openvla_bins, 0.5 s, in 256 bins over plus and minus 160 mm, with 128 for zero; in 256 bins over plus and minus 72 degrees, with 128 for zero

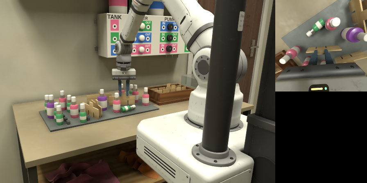R -68 10 1139, -1 97 26, -99 2 -13, 23. Base. Camera 382, 2 -96 -26

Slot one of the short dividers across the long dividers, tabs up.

152 64 127 128 118 125 0 128 128 128
